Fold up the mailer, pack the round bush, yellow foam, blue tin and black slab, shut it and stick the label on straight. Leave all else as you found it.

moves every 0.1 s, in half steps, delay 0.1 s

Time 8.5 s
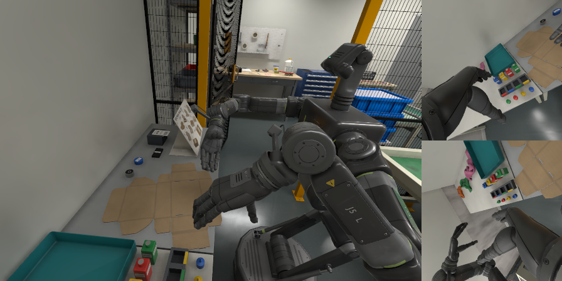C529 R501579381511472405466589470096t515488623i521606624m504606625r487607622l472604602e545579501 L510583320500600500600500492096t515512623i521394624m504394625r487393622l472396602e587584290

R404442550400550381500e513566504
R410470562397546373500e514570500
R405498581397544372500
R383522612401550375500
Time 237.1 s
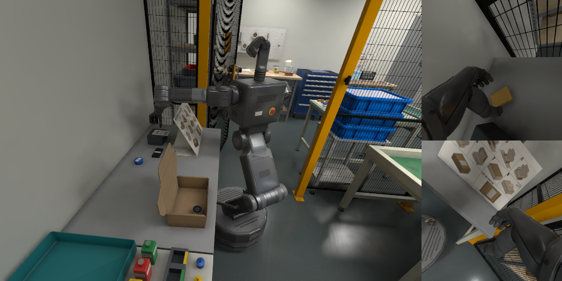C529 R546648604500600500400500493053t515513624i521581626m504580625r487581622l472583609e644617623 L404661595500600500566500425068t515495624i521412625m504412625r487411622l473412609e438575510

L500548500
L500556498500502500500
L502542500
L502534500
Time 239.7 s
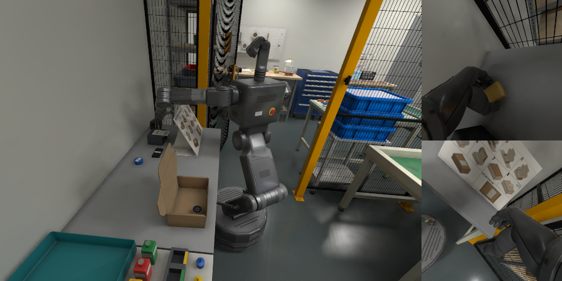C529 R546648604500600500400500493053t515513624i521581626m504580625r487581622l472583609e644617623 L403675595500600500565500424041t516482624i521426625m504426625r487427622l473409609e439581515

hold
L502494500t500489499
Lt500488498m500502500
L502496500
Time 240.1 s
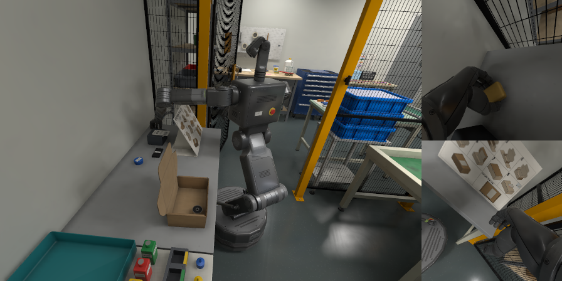C529 R546648604500600500400500493053t515513624i521581626m504580625r487581622l472583609e644617623 L403675595500600500565500424041t516483624i521427625m504427625r487428622l473409609e439581515

hold
hold
L502468500
L502436500
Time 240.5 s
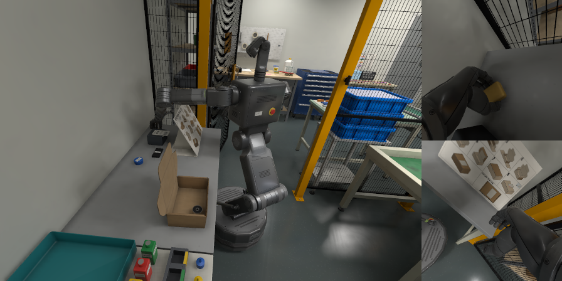C529 R546648604500600500400500493053t515513624i521581626m504580625r487581622l472583609e644617623 L403674595500600500565499424041t516482624i521427625m504427625r487428622l473409609e439580515

L502398500
L506382498500504500500
L514372498500510500500e499456454
L522372497500518500500
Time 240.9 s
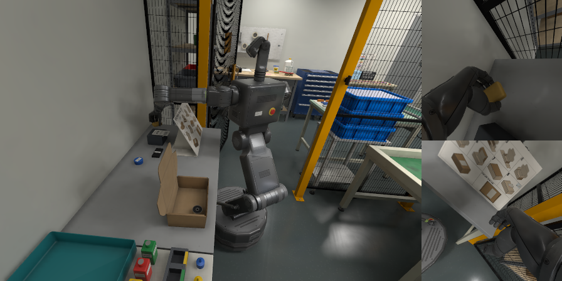C529 R546648604500600500400500493053t515513624i521581626m504580625r487581622l472583609e644617623 L404656595500600500564500423041t516482624i521427625m504427625r487428622l473409609e438575508

L532380499500528500500
L538390497498538500500
L544402497498544500500
L546414497500544500500
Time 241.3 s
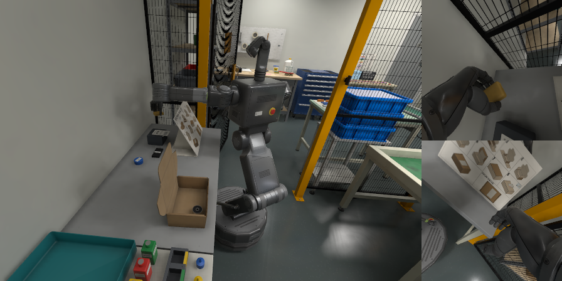C529 R546648604500600500400500493053t515513624i521581626m504580625r487581622l472583609e644617623 L409633594499600500548500412041t516482624i521427625m504427625r487428622l473409609e439569499

L546426497500544498500
L544434495500544498500
L544440493500544500500
L544446491500544500500
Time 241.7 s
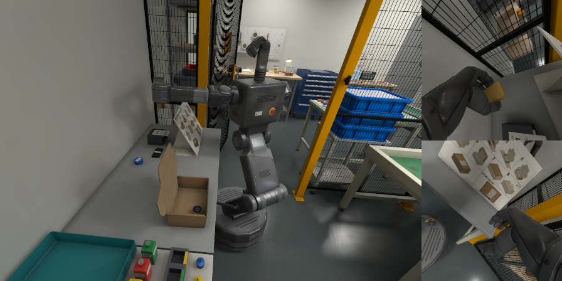C529 R546648604500600500400500493053t515513624i521581626m504580625r487581622l472583609e644617623 L418620593500600500520500402041t516482624i521427625m504427625r487428622l473409609e440568494

L544450493500544500500
L544454491500546498500
L544456491500546500500e502488500
L544458491500544500500
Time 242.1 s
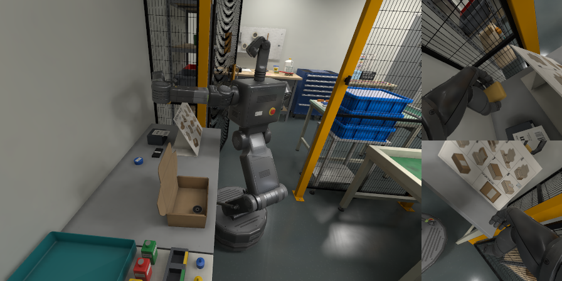C529 R546648604500600500400500493053t515513624i521581626m504580625r487581622l472583609e644617623 L426610591500600500490500400041t516482624i521427625m504427625r487428622l473409609e440567493

L546460491498544500500
L546462491498544500500
L550462490498544500500
L558464490500542498500
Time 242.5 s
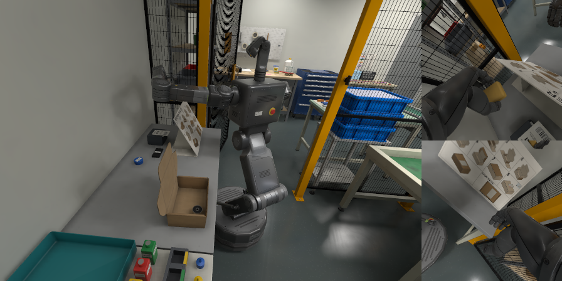C529 R546648604500600500400500493053t515513624i521581626m504580625r487581622l472583609e644617623 L435602589499600500458500409041t516482624i521427625m504427625r487428622l473409609e440564494

L570468488500544498500t499488498r501503500
L582474489500542500500
L600482491500540500500
L614490492498534500500e500488508
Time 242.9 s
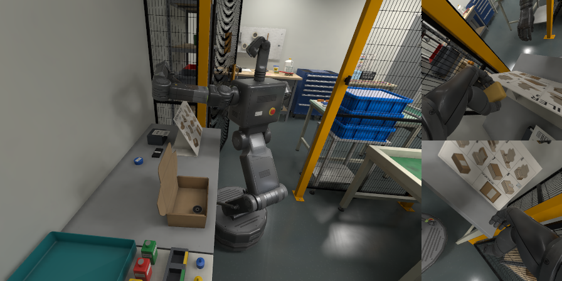C529 R546648604500600500400500493053t515513624i521581626m504580625r487581622l472583609e644617623 L450597587499600501434500425041t516482624i521427625m504426625r488428622l473409609e440563496

L624500492498528500500
L628504494500524500500
L630510494500522498500
L622508496500520498500
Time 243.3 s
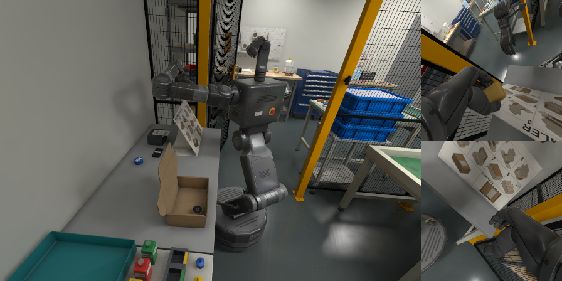C529 R546648604500600500400500493053t515513624i521581626m504580625r487581622l472583609e644617623 L471598586499600500423499436041t516482624i521427625m504426625r488428622l473409609e440562498

L582506497
hold
L506500500500500498500
hold
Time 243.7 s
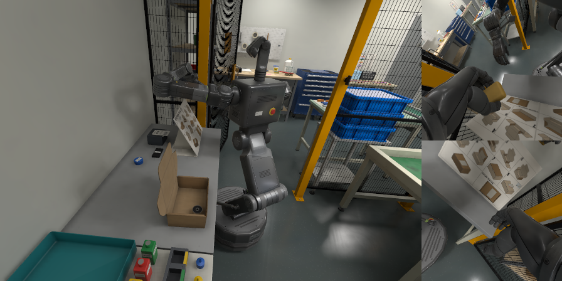C529 R546648604500600500400500493053t515513624i521581626m504580625r487581622l472583609e644617623 L485599585499600500419499442041t516482624i521427625m504426625r488428622l473409609e439561502

hold
B499501503
B494504511
B487508522
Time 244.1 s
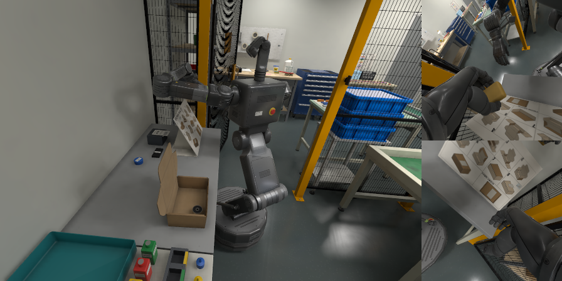C529 R545648603500600500400500492053t515513624i521581626m504580625r487581622l472583609e643617623 L484599584500600500419500441041t516482624i521427625m504426625r488428622l473409609e439561499

B480512535
B475516546
B469519556
B464522564
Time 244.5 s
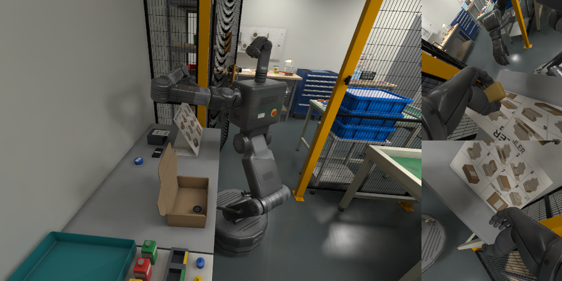C529 R535648587500600500402500480053t515513624i521581626m504580625r487581622l472583609e630617619 L477599560500600500427500431041t516482624i521427625m504426625r488428622l473409609e444561471

B459524572
B457525576
B455526580
B454526582
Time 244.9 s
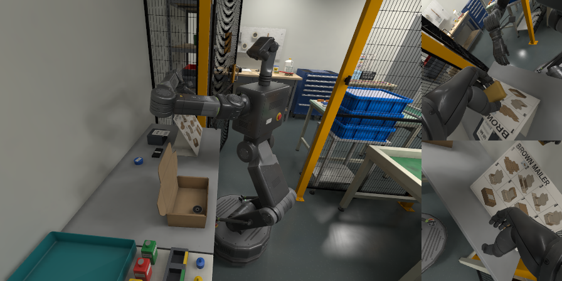C529 R523648557500600500409500459053t515513624i521581626m504580625r487581622l472583609e609617609 L472599519500600500444500417041t516482624i521427625m504426625r488428622l473409609e459561424

B455526581
B456526579
B459524573
B462522567
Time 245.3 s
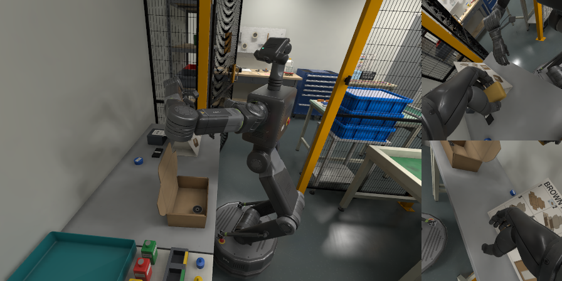C529 R518648528500600500419500441053t515513624i521581626m504580625r487581622l472583609e593617599 L475599480500600500462500408041t516482624i521427625m504426625r488428622l473409609e478561390

B467520559
B472517549
B478513539
B485509527
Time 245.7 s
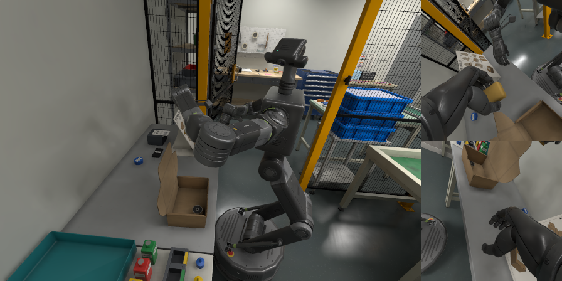C529 R519647502500600500430500428053t515513624i521581626m504580625r487581622l472583609e579617583 L486599447500600500479500402041t516482624i521427625m504426625r488428622l473409609e507561355

B493505514
B498503507
B502506510
B503513522
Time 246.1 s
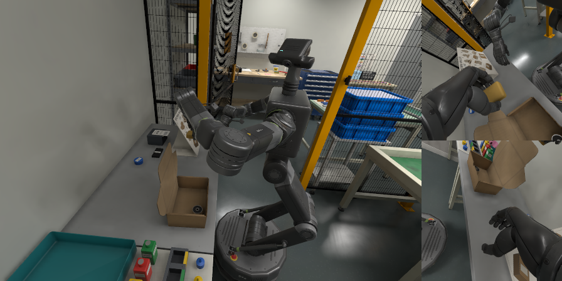C529 R518648498500600500433500426053t515513624i521581626m504580625r487581622l472583609e575617580 L487599442500600500482500402041t516482624i521427625m504426625r488428622l473409609e512561350

B504521535
B505528546
B506535556
B507539564
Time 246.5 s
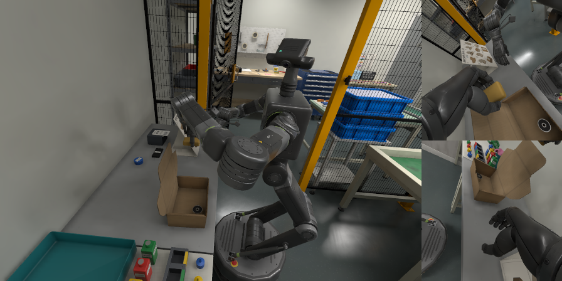C529 R510648483500600500441499419053t515513624i521581626m504580625r487581622l472583609e562617572 L485599424500600500492500400041t516482624i521427625m504426625r488428622l473409609e518561338

L500498500 B508544572
B508546576
B507548580
B507549582
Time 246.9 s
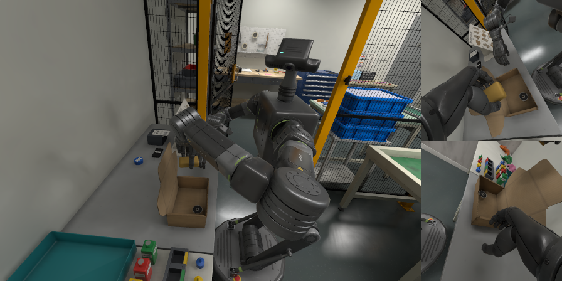C529 R499648449500600500459500409053t515513624i521581626m504580625r487581622l472583609e532617549 L486599386500600500513500401041t516482624i521427625m504426625r488428622l473409609e536561311

B507548580
B508547577
B507545574
B507541568
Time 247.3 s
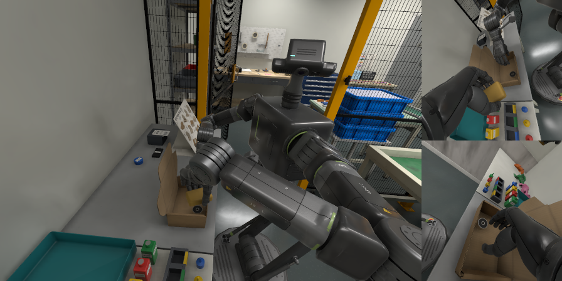C529 R496648406500600500484500401053t515513624i521581626m504580625r487581622l472583609e500617507 L499599342500600500538500408041t516482624i521427625m504426625r488428622l473409609e571561279

B506536560
B506530550
B504523539
B503517528
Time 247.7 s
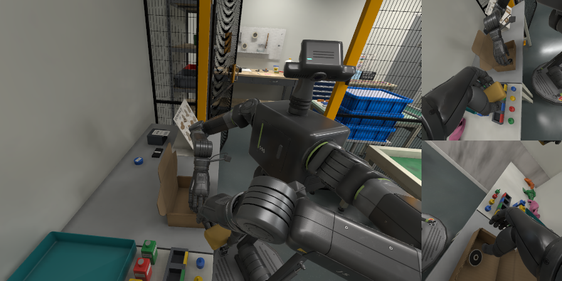C529 R499648383500600500498500400053t515513624i521581626m504580625r487581622l472583609e489617486 L511599320500600500551500414041t516482624i521427625m504426625r488428622l473409609e588561269

B502509516
hold
hold
hold
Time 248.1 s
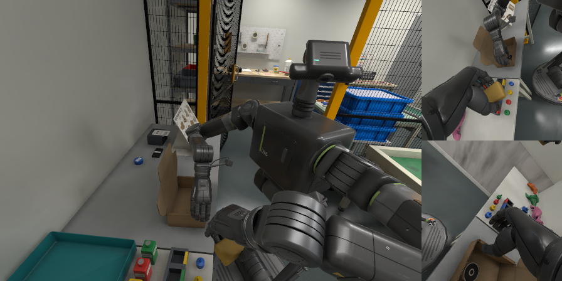C529 R500648377500600500502500400053t515513624i521581626m504580625r487581622l472583609e486617477 L515599315500600500554500416041t516482624i521427625m504426625r488428622l473409609e596561266

hold
hold
hold
hold
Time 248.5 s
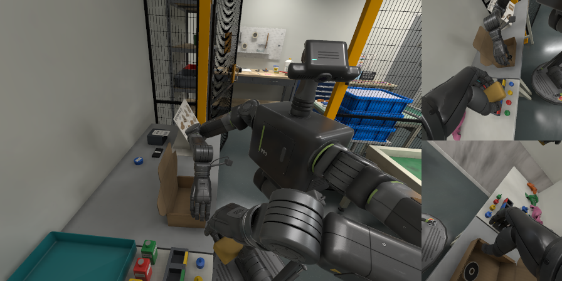C529 R500648377500600500502500400053t515513624i521581626m504580625r487581622l472583609e486617477 L515599315500600500554500416041t516482624i521427625m504426625r488428622l473409609e596561266

hold
Lt500488498m499502499r500504499
hold
hold
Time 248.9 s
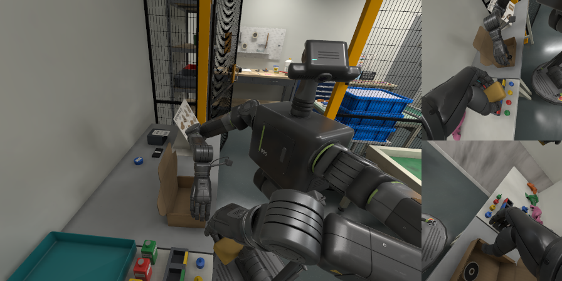C529 R500648377500600500502500400053t515513624i521581626m504580625r487581622l472583609e486617477 L515599315500600500554500416041t516482624i521427625m504426625r488428622l473409609e596561266

E495501
E479501
E452502
E420503
